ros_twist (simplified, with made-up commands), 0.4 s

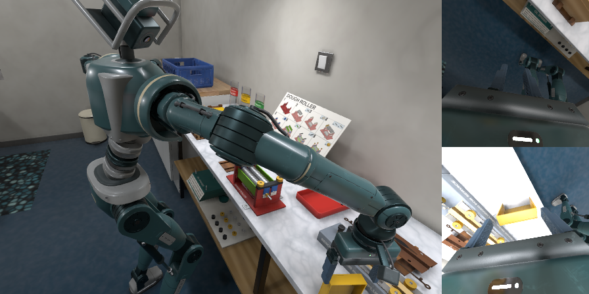R 209 -717 99, 1 0 -100, -80 60 -1, 102. L 272 350 175, 1 0 -100, 13 -99 0, 34. Base. Camera -242 -773 597, 57 67 -48, 77 -63 4

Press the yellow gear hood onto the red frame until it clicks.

right_twist: {linear: {x: -0.003, y: 0.003, z: -0.060}, angular: {x: 0.00, y: 0.00, z: 0.00}}
right_gripper: {position: 0.102}
left_twist: {linear: {x: 0.000, y: 0.000, z: 0.000}, angular: {x: 0.00, y: 0.00, z: 0.00}}
left_gripper: {position: 0.034}
cmd_vel: {linear: {x: 0.000, y: 0.000}, angular: {z: 0.000}}
